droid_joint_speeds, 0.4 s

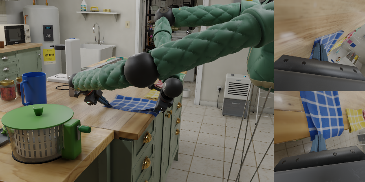R joints 89 -2 -126 108 64 -99 109, 577 90 935, 46 -51 -72, -1 -82 58, 2. L joints 68 31 -87 67 126 -75 -167, 853 96 935, -38 -65 -65, -1 -71 71, 2. Torso joints 856. Base. Camera 264 1320 1400, 31 -91 -28, -94 -33 2

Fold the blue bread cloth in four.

[0.00, 0.00, 0.00, 0.00, 0.00, 0.00, 0.00, 1.00, 0.00, 0.00, 0.00, 0.00, 0.00, 0.00, 0.00, 1.00, 0.000, 0.000, 0.000, 0.000]
